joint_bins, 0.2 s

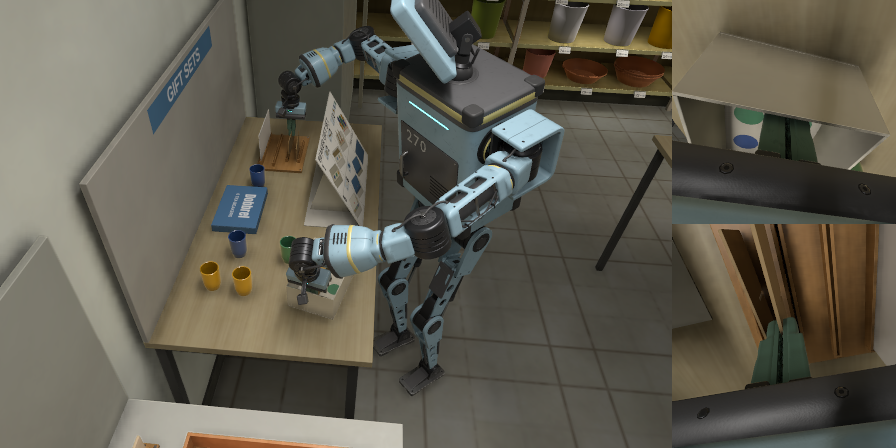R joints 103 107 -115 102 -96 69 -59, 223 -630 97, 1 0 -100, 81 -58 1, 2. L joints 89 14 -106 54 108 -73 -105, 530 102 63, -20 -16 -97, 63 -77 0, 2. Torso joints 511. Base. Camera 964 920 1162, -39 -63 -67, -86 51 2

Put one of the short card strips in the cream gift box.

131 125 144 142 128 147 135 0 128 127 128 127 128 128 128 0 128 128 128 128
